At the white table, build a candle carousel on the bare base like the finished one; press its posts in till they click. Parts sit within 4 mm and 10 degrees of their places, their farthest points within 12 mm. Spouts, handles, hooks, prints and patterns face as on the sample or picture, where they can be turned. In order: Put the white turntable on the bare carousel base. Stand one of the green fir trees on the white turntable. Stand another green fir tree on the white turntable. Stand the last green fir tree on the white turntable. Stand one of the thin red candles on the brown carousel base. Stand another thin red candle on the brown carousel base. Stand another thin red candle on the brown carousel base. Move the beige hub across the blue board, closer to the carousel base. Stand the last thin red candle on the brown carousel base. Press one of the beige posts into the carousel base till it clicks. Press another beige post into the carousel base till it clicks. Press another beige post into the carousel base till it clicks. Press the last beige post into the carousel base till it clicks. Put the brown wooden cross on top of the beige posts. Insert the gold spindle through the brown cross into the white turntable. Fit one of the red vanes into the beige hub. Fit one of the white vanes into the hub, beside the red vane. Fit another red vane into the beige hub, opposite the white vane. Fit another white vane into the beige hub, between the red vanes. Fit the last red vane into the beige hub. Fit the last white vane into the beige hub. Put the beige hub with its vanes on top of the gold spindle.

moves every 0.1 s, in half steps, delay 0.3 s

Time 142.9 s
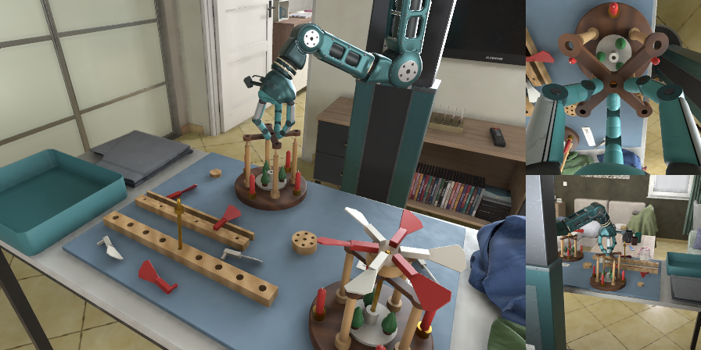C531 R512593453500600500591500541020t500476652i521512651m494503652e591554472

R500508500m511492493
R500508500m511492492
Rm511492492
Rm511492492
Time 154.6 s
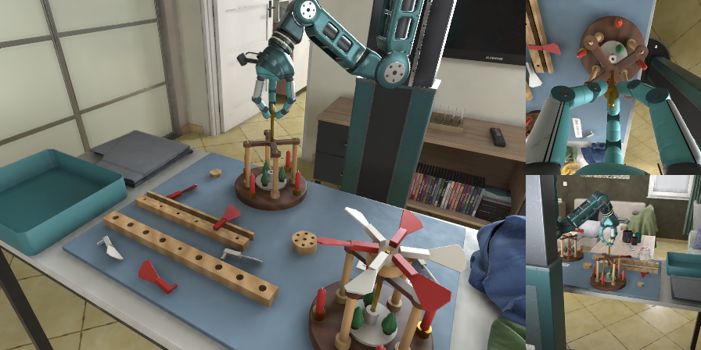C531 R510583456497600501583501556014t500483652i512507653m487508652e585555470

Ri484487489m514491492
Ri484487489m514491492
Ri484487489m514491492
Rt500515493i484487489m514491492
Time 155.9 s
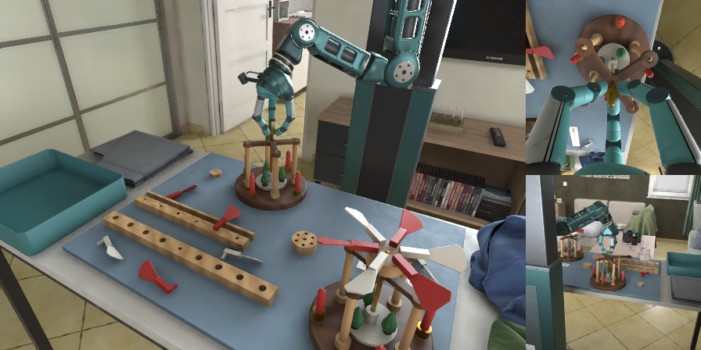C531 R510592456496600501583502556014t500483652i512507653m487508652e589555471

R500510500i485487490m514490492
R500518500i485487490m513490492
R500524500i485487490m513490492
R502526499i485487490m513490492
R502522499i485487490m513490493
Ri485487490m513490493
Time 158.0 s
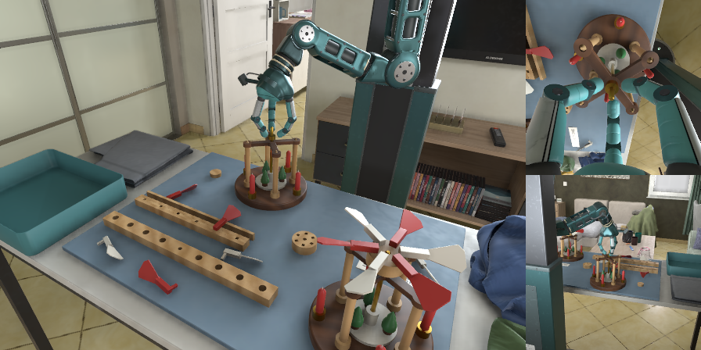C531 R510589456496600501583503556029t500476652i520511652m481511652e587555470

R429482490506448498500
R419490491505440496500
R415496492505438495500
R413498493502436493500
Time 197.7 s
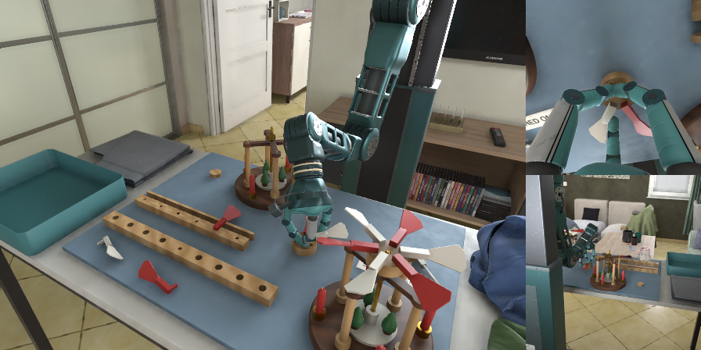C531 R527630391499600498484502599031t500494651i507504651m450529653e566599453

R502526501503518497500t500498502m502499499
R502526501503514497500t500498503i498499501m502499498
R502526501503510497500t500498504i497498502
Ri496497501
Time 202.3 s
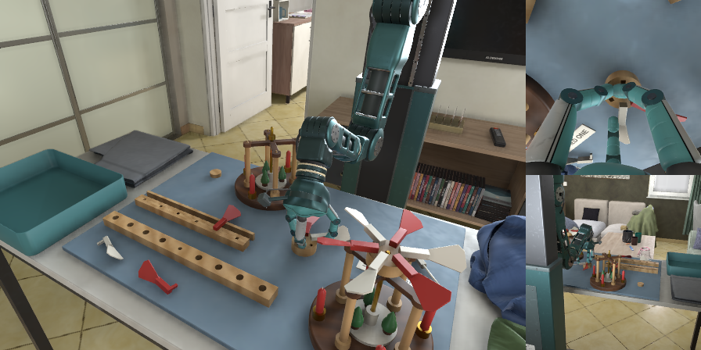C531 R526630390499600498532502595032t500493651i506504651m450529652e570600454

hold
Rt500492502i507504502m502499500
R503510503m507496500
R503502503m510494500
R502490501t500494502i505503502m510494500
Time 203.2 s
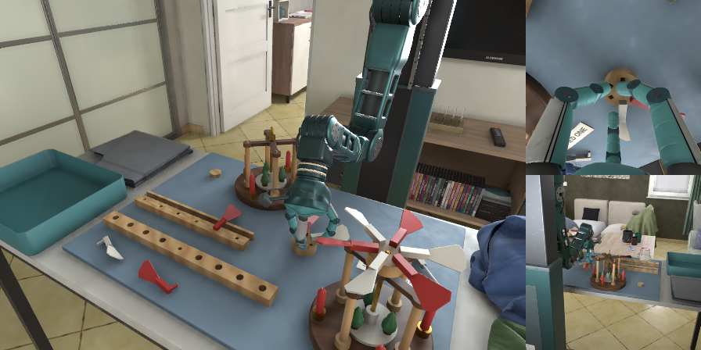C531 R527628391500600500531500595032t500485652i512507652m461522653e569600453

Rm511494500
Rm511494500
R500500500m511494500
hold
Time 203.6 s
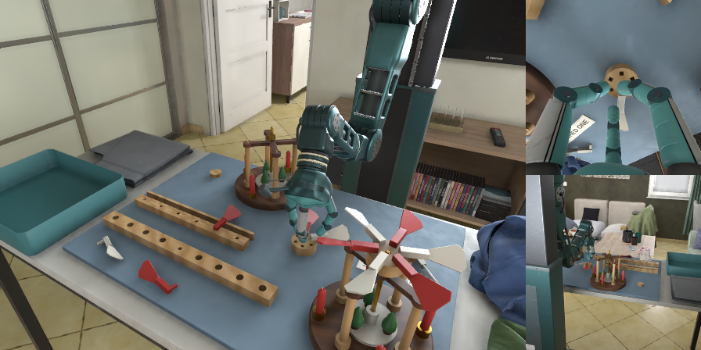C531 R527624391500600500531500595023t500485653i513507653m474515653e568599452

Rt500512494i486492491m513492492 B503500500
Rt500501500i501500500m503498500 B513500500
Rt500498501m502499501 B529500500
B544500500
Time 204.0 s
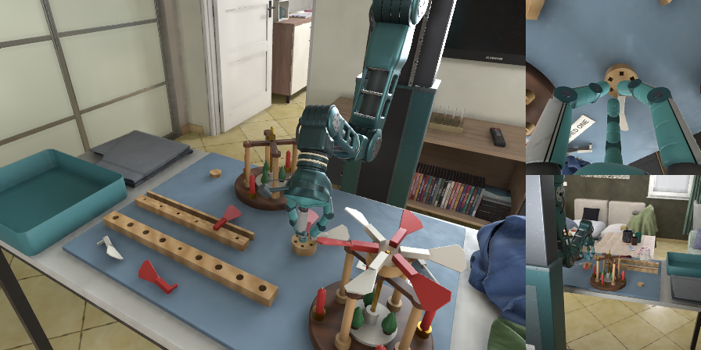C531 R527624391500600500531500595011t500487651i510506651m486508651e568599452

Rt500497501m500500501 B554500500
B558500500
B556500500
B549500500
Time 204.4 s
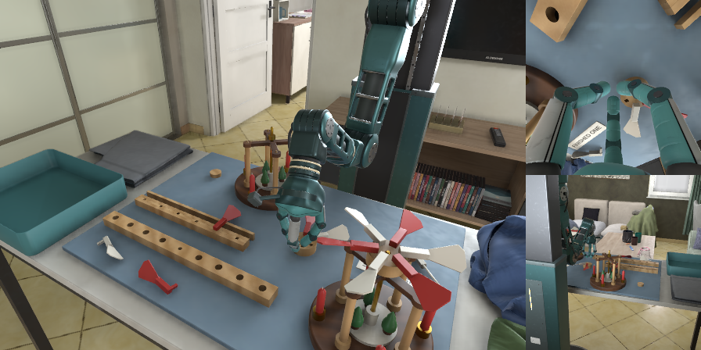C531 R518624376500600500531500595013t500486652i513507652m487507652e560599438

B538500500
B523500500
hold
hold
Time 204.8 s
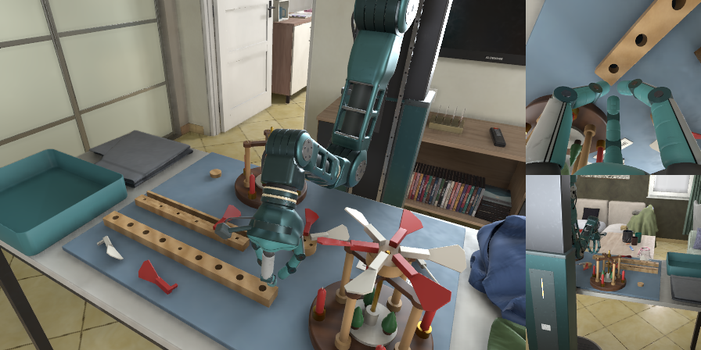C531 R507624358500600500531500595013t500485652i513508652m487507652e549599419

hold
hold
hold
hold
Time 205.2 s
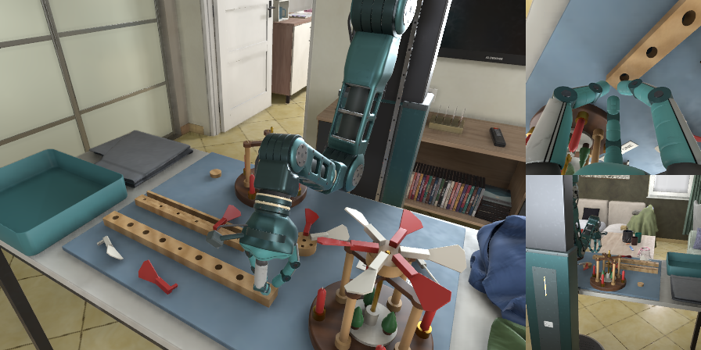C531 R507624357500600500531500595013t500485652i513508652m487507652e548599418

hold
hold
R475498509500506500500
R446498515500512500500
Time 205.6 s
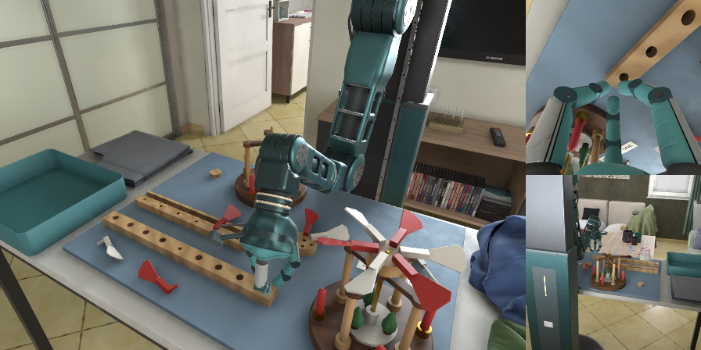C531 R507624356500600500531500595013t500485652i513508652m487507652e548599418

R414496517500516500500
R392498521500520500500
R378496523500520500500
R376494526500520500500
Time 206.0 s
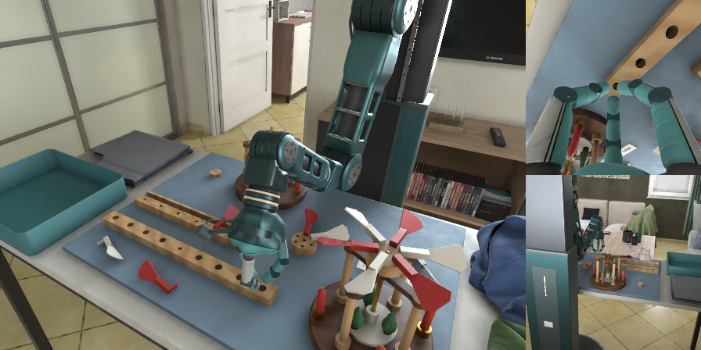C531 R497624359500600500538500593013t500485652i513508652m487507652e544598416

R374494526501520502500
R374496526501518502500
R381500526501518502500
R391504526501516502500
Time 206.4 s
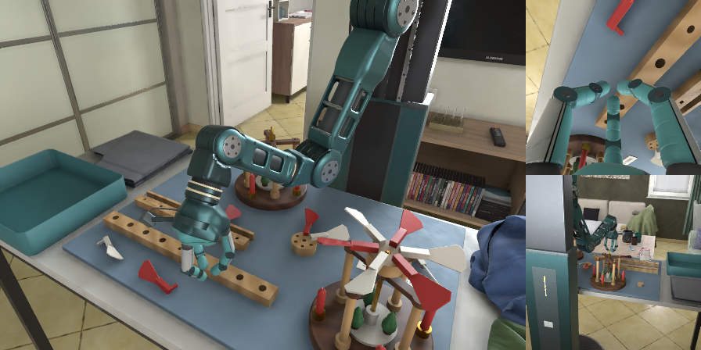C531 R470623364501600500551499586013t500485652i513508652m487507652e529592413

R413510524499514502500
R441512518499510502500
R471510508499506502500
R490502503
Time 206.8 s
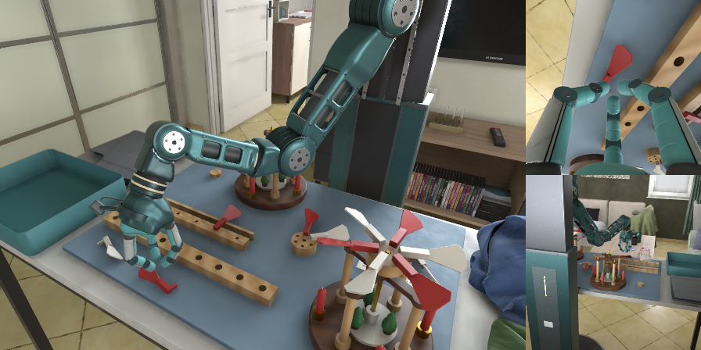C531 R447623369501600500561499579013t500485652i513508652m487507652e515583412

hold
hold
hold
hold
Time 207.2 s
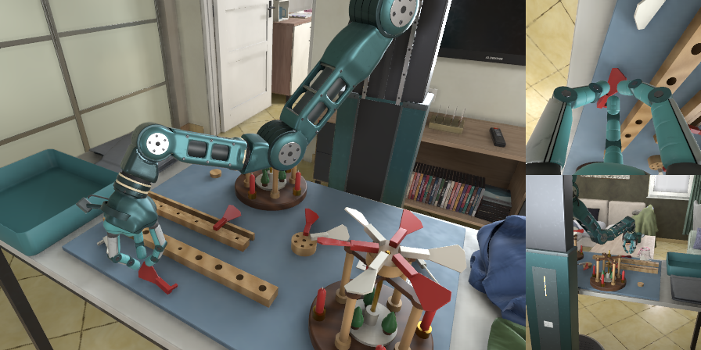C531 R443624370500600500563500578013t500485652i513508652m487507652e513582412

R501508498t500505500i496498500m504498500
R501514496
R501518496t500505500i496497500m504497500
R499516498t500505500i495497500m505497500
R501518504t500505500
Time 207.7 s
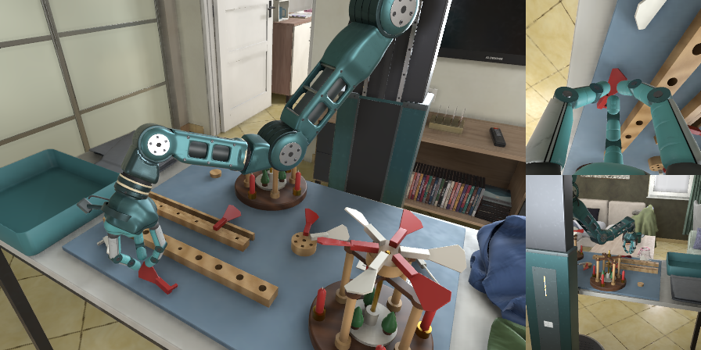C531 R444626370500600500563500578008t500489653i511506653m489506653e513582412

R502520508t500505500i495497500m505497500
R504518514t500504498i495497497m505497497
R504516515t500506497i493496496m507496496
R504514515m507496496
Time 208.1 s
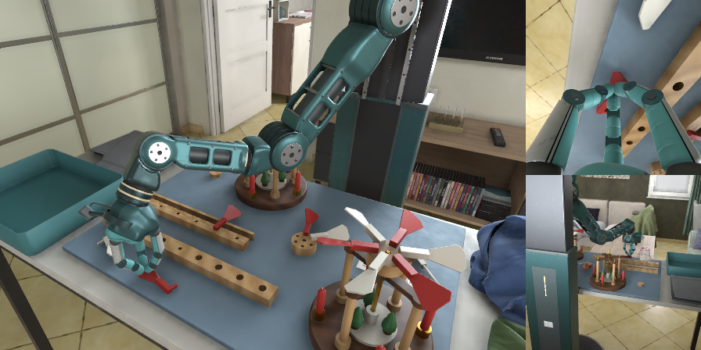C531 R444630371500600500563500578000t500492654i508504654m492504654e514583412

R504514515
R503508510
hold
hold
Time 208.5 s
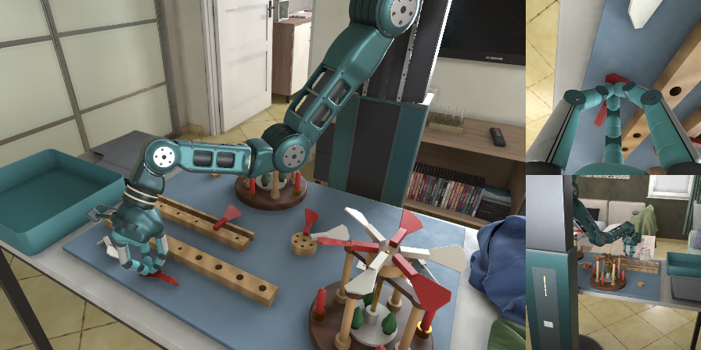C531 R444633374499600500563501578000t500493653i507504653m494504653e515585414

hold
R502488499501500498500t500505497m505497497
R501472498503498495500t500502498i497498498m502499498
R501468489506496490500t500496499i502501499m497502499
R505476482509496481500t500492499i506503499m494504499
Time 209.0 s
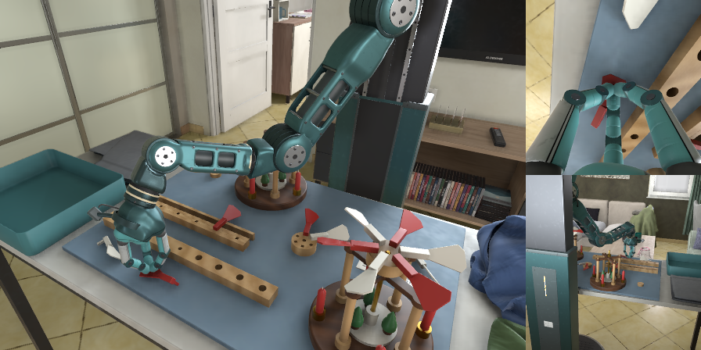C531 R445633374500600500563501578000t500493653i507504653m494504653e515585415

R513484473514494469500
R523488469519492464500t500495500
R527492470518492466500
R527498476515492471500t500500501
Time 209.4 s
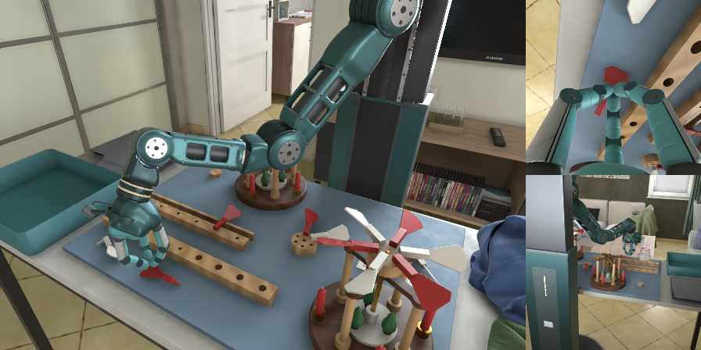C531 R446627372510599505560490579007t500487652i510506652m490506652e508577410

R521502484511494478500
R514502492506496486500t500501500
R508502498
hold
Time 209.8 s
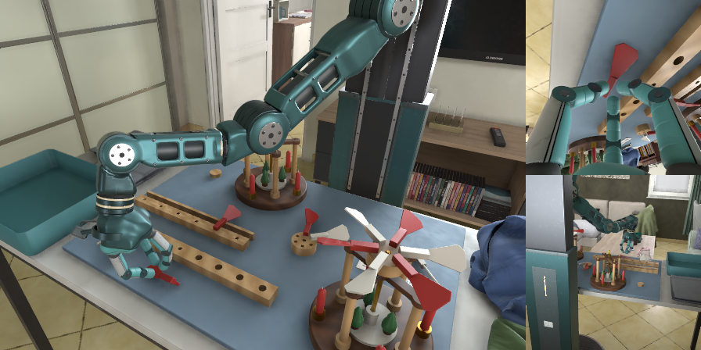C531 R452626367532593518550467580014t500484653i513507652m487508652e500563401

hold
Rt500485500i493496499m508496499
R500500500502500499500
hold
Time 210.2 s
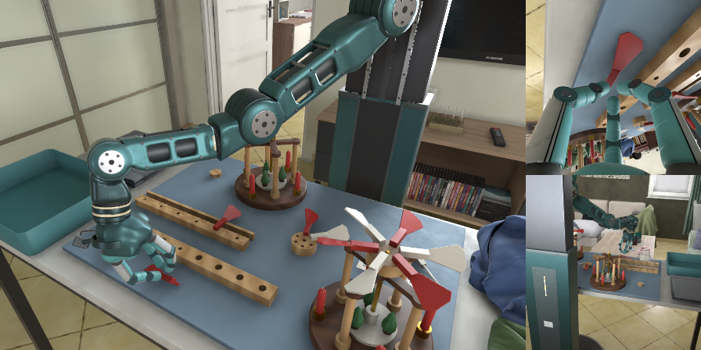C531 R453626366536591520548463580013t500485652i513507652m487508652e499561400

Rt500496500
hold
hold
hold
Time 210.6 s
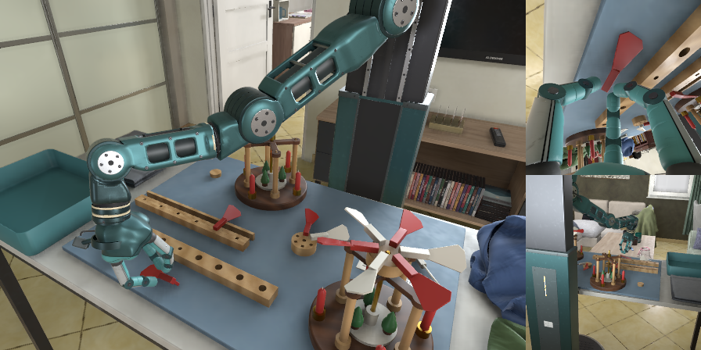C531 R453626366536591521548462579014t500471652i507504652m493504652e498560400

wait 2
R502502501497500503500
R505504505491500505500
R509508512485500506500
R512512513484500509500
R514524513489500505500
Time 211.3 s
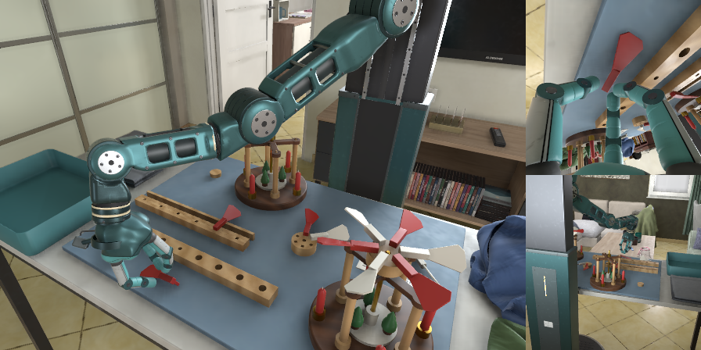C531 R454627366535592520548464580014t500471652i507504652m493504652e500564402

R512530507
R507522502
hold
hold
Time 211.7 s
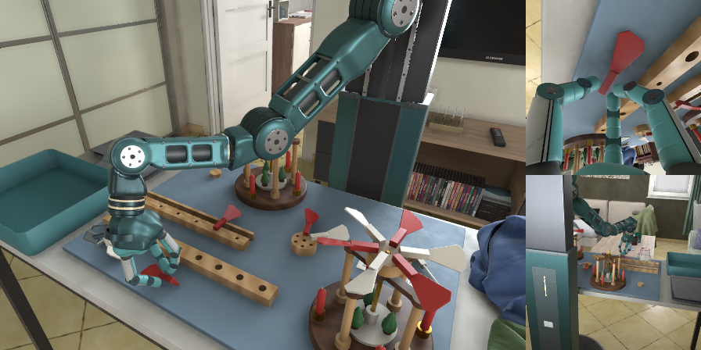C531 R456630368531595511550474583014t500471652i507504652m493504652e506574407

hold
Rt500510500
Rt500517499
Rt500518498
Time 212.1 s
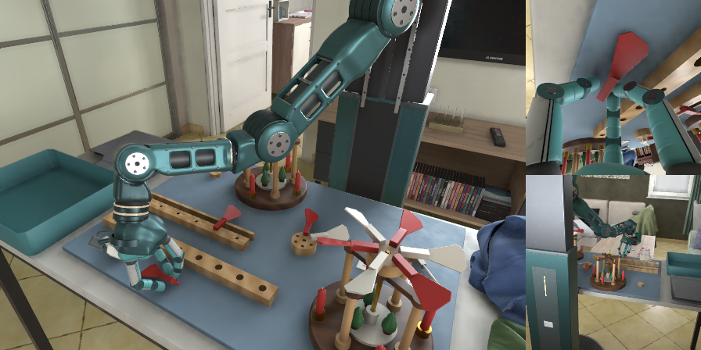C531 R457632369531594511550474583014t500471652i507504652m493504652e506574407

Rt500519496
Rt500522493i496498498m504498498
Rt500523492i494496497m506497497
Rt500524490i492495496m508495495
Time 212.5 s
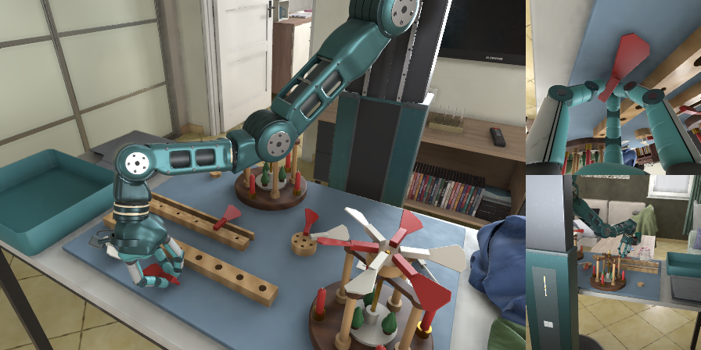C531 R457632369531594511550474583008t500480654i508504652m492504652e506574407

Ri490494495m510494494
Ri488493493m512493492
Ri486492492m513492491
hold
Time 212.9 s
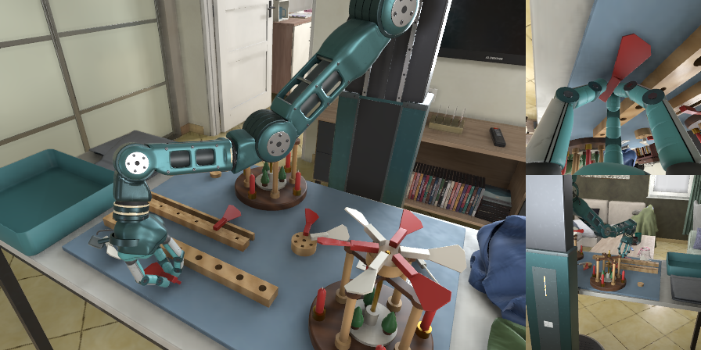C531 R457632369531594511550474583008t500482656i508504652m492504652e506574407

hold
R506486500498498499500t500509496i497498500m503498501
R517474502491494498500
R536472503482484497500i498499499m502499500
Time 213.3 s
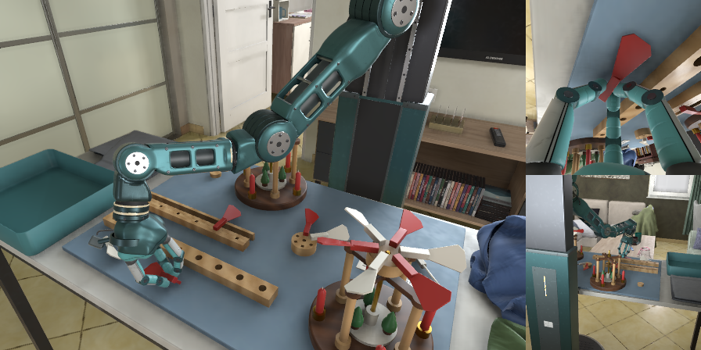C531 R457632369531594511550474583007t500482656i507504652m493504652e506574407

R554474506475472499500t500523489i483490488m515491489
R563470510475462509500t500535480i470483474m528484474
R568468514480458518500t500543471i462478460m536479461
R579474524485456521500i463479462m535480463
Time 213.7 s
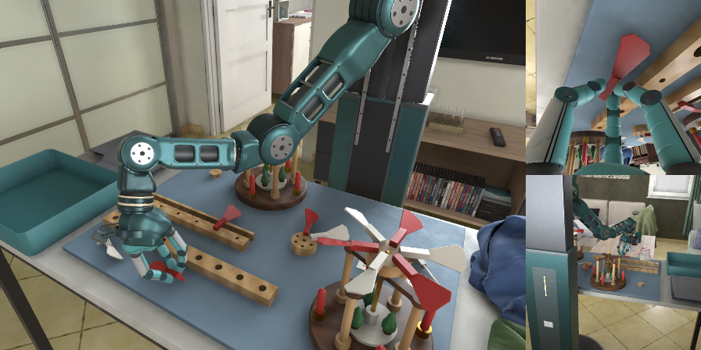C531 R462627369532595505542481589008t500481656i508504654m493504654e511580411

R591484537487456520500i464479463m534480465
R599498552484460517500
R604508561481466515500
R608512562481472515500
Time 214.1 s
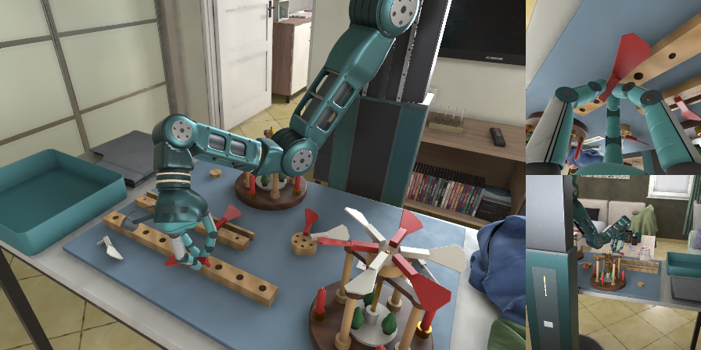C531 R477622373518598499515498599004t500482656i505503652m495503651e526592418

R611510557481474515500
R607508550485478514500
R597508544489484511500
R576510535494490508500
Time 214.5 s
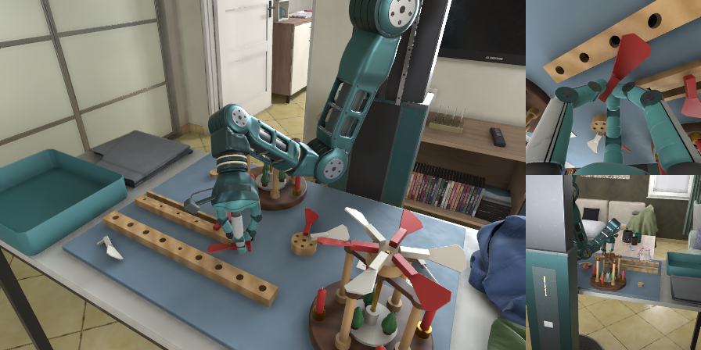C531 R498623385506599489490512599004t500482656i505503652m495503651e550601431

R554508524497494503500
R527506513
hold
hold
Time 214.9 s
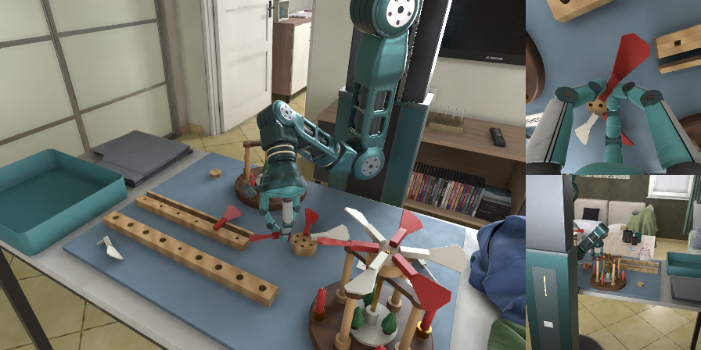C531 R517624393499598481478518596004t500482656i505503652m495503651e570602438

R499500498
hold
R501504502491500498500
R499506504485498498500
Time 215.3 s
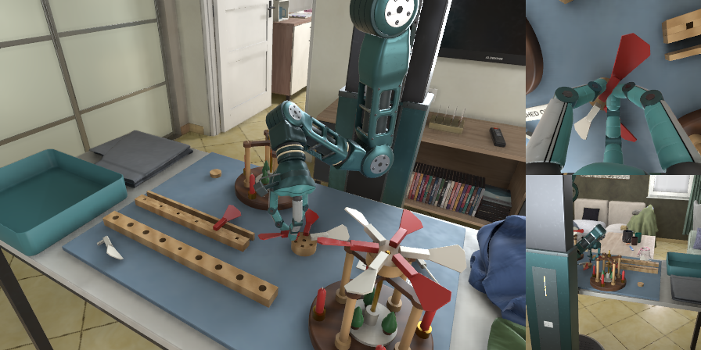C531 R519625394500598481478518596004t500482656i505503652m495503651e571602438

R497508505489498497500
R499508502496498499500
R500508500
R502510499
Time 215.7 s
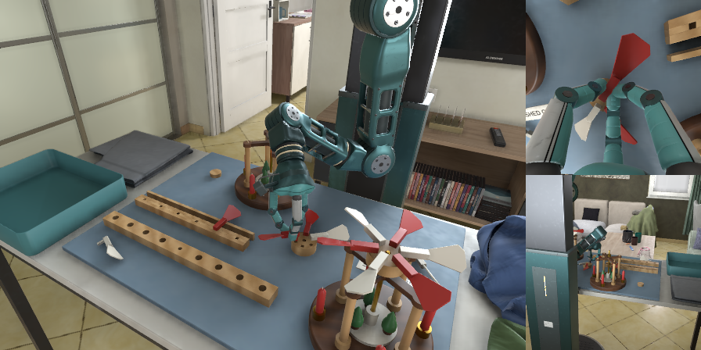C531 R519625395501597475477525594004t500482656i505503652m495503651e573602438

hold
hold
R500502500
hold
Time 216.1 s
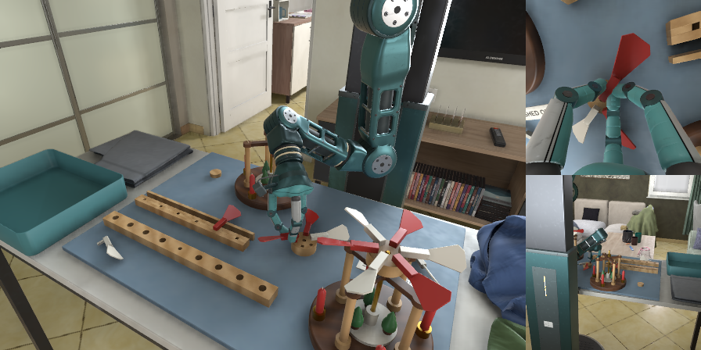C531 R519627395501596474477526594004t500482655i505503652m495503651e574602438

hold
R500504500499500502500
R502508499497500505500
R502508501
R502510501499502504500
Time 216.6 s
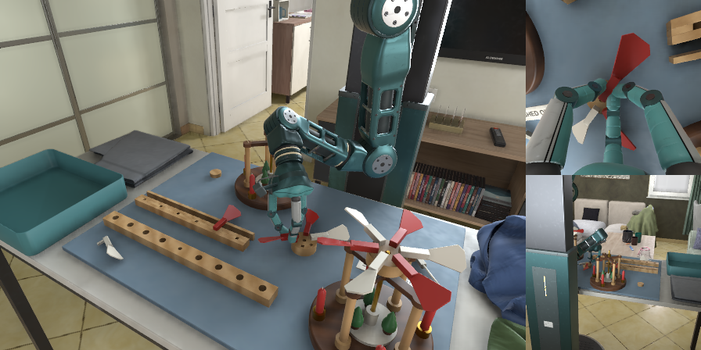C531 R519627395501596473477526594004t500482655i505503652m495503651e574602438

hold
hold
hold
Rt500508493i499500500m501500500
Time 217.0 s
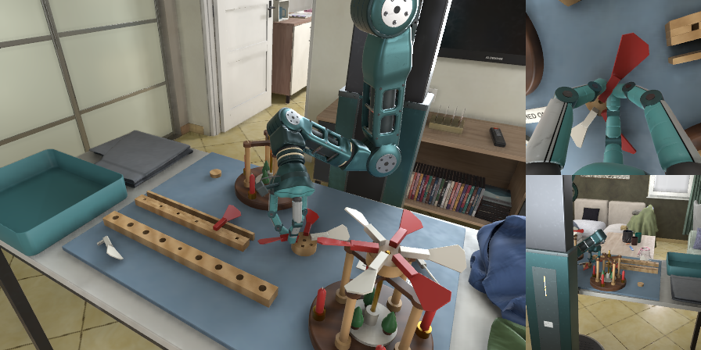C531 R519628395498596472477527593004t500482655i505503651m495503650e577601438

Rt500489496
hold
Rt500489495m502499499
Rt500484499i498499499
Rt500493502
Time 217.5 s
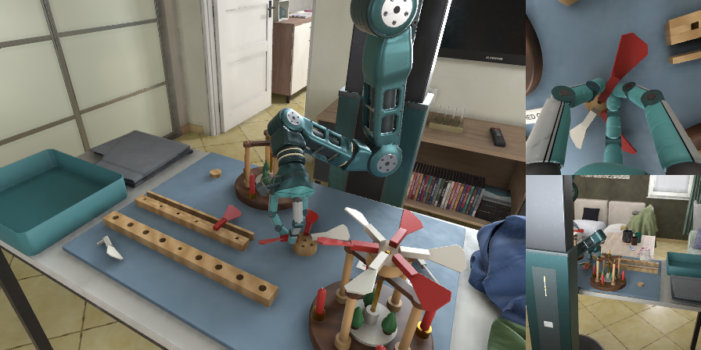C531 R519629395498596472477527593010t500476652i507504653m494504652e577601438

Rt500500503
Rt500506502
Rt500505500
hold
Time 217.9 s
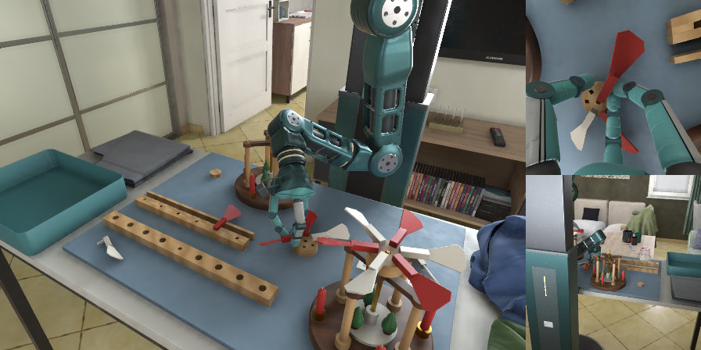C531 R519629395498596472477527594019t500462652i507504653m494504652e577601438

hold
R500486500t500503500i497498500m501499501
R501474502t500505500m503498501
R501474502t500505500
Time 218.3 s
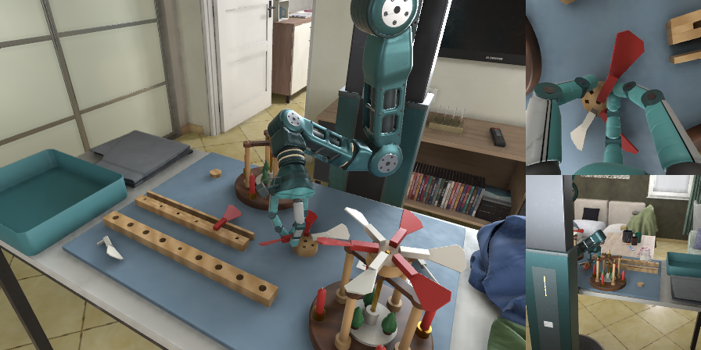C531 R519629395498596472477527594015t500468653i507504653m494504652e577601438

R502478499502500499500t500505500
R506488492516500498500t500505500
R512496484531500498500t500505500
R515500479536500496500t500505500
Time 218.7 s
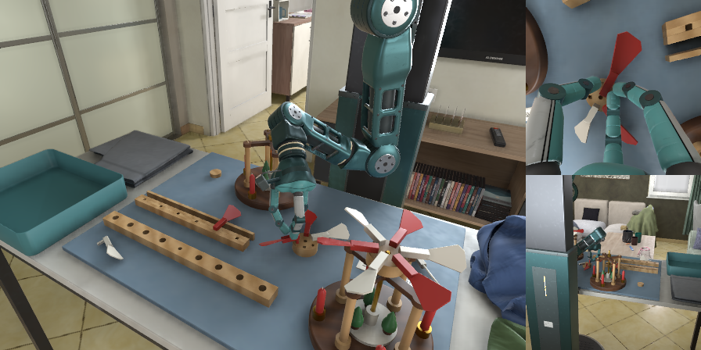C531 R519624395498596472477526594011t500474652i507504654m494504654e575601438

R516500481534500497500t500505500
R509500489522500498500t500505500
Rt500505500
Rt500505500
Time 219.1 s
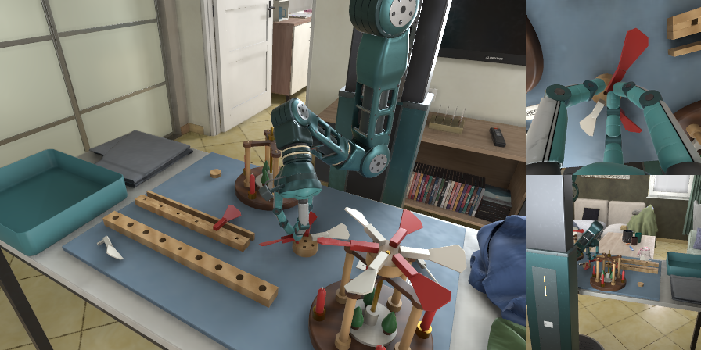C531 R522623392500600496477504597007t500480653i507504654m494504654e567602438

Rt500505500
Rt500505500
R503502497500492500500t500505500
R505504495500486500500t500505500
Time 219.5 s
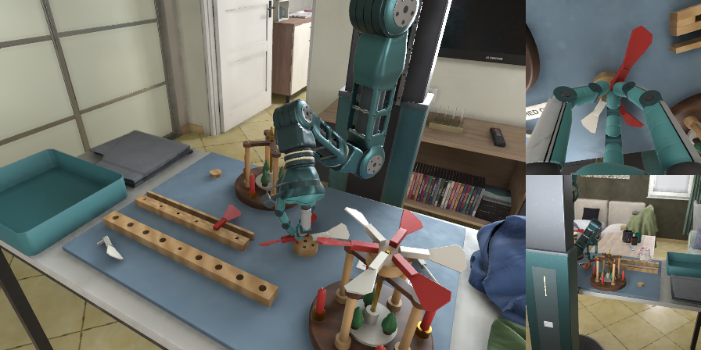C531 R522623392500600500477500597003t500486653i507504654m494504654e566602437

R503512497500488500500t500505500
R502520499500494500500t500502499i495497498m504498498
R502526501t500504497i492495496m507496496
R502534499t500504497i493496496m506497496
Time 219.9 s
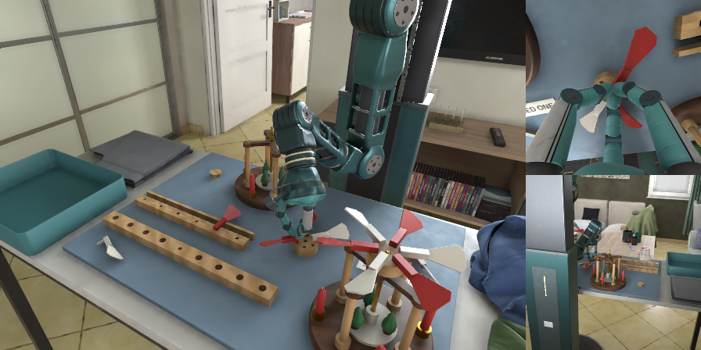C531 R523624391499600499470500596000t500491653i507504654m494503654e565602437

R502538499
R502538501m505497497
R502534501m505497498
Ri495497498
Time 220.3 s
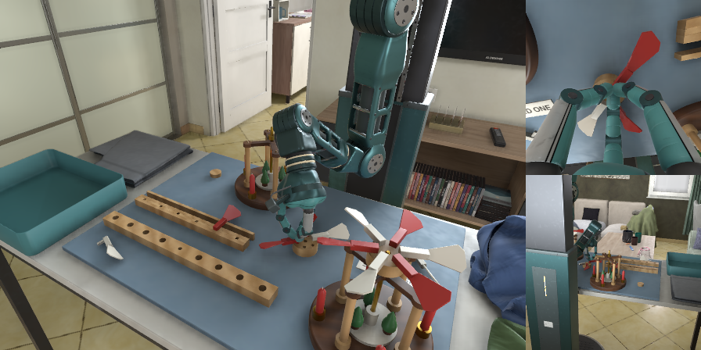C531 R523626391499600499470501595000t500491652i506504653m495503652e566602438

Ri495497498m504497498
hold
R502524499i496498498m504498498
R502512501t500501499i499500499m500500499
R502500499t500496500i505503501m494503501
R498486499500498500500t500494500i509505501m490506501
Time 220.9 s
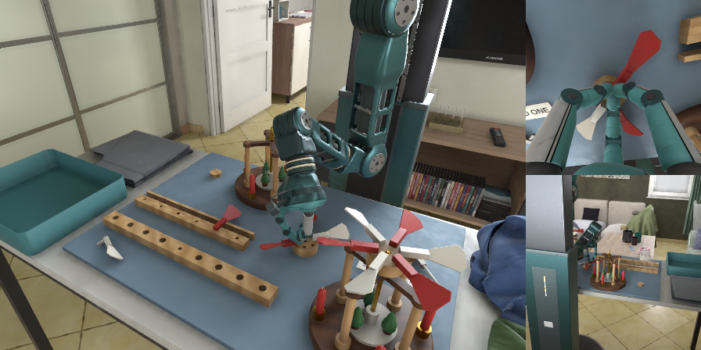C531 R523627391498600499470500595000t500491652i506504652m494503651e567602438

R491470496497496505500t500494501
R472468487493486519500m495503500
R450476476489474534500t500499500i502501500m499501500
R433482467488464547500
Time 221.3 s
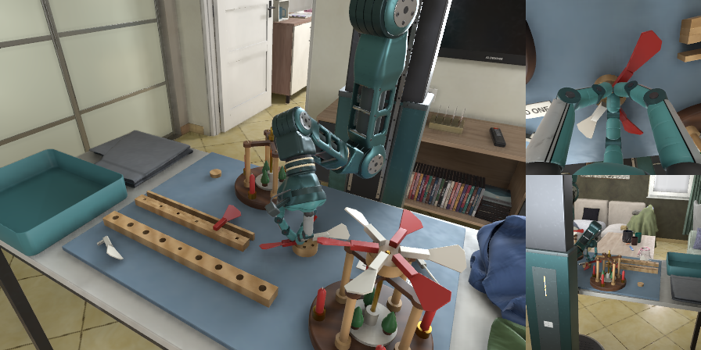C531 R523625391499600499469500595010t500487652i512507652m488507652e565602437

R423486461491460552500i499500500m501499500
R423492463498456554500
R426498466505452555500
R427504468512452551500i499499500
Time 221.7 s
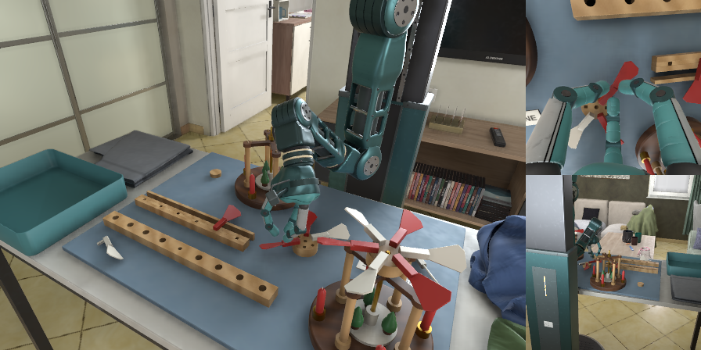C531 R511620385474596489450496587016t500485652i515509652m485509652e562602435

R430510471517452547500
R435512474523450546500m501500500
R437512476526448543500
R442510477531448537500
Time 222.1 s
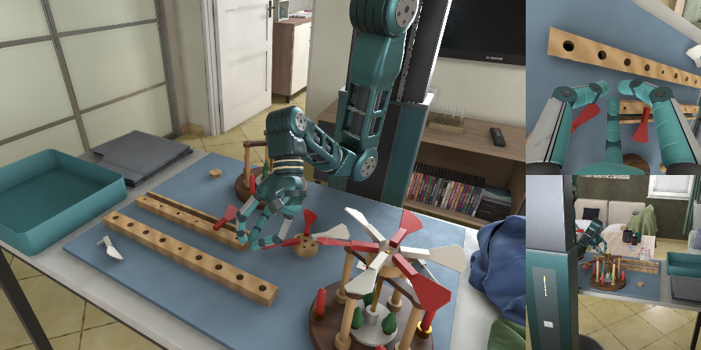C531 R494620378446581479430470565015t500485652i514508652m486508652e559602433

R440506479532446535500
R441502483534446532500
R440502485535446528500
R441502487535444523500
